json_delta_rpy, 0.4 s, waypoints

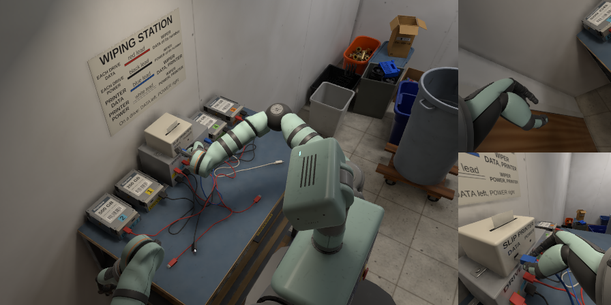R 620 -223 164, 74 3 -67, 8 -100 5, 4, tips 14 28 104, 13 51 105, 6 38 52. L 421 314 232, -7 16 -98, -91 -42 0, 16, tips 13 -19 104, 13 -59 105, 6 -36 62. Base. Camera -31 488 1132, 38 -59 -71, -84 -54 0

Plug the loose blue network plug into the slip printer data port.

{"right": {"position": {"x": 4.7, "y": -2.2, "z": -0.8}, "rotation": {"roll": 0.0, "pitch": 0.1, "yaw": -1.3}, "grip": 0.00, "thumb": {"thumb_x": 0.9, "thumb_y": 10.1, "thumb_z": -3.1}, "index": {"index_x": 1.4, "index_y": -10.4, "index_z": -3.3}, "middle": {"middle_x": 0.0, "middle_y": 0.1, "middle_z": 0.0}}, "left": {"position": {"x": 0.0, "y": -0.1, "z": 0.0}, "rotation": {"roll": 0.1, "pitch": 0.0, "yaw": 0.0}, "thumb": {"thumb_x": 0.1, "thumb_y": -0.2, "thumb_z": -0.1}, "index": {"index_x": -0.2, "index_y": 0.1, "index_z": 0.0}, "middle": {"middle_x": -0.1, "middle_y": -0.5, "middle_z": 0.1}}}
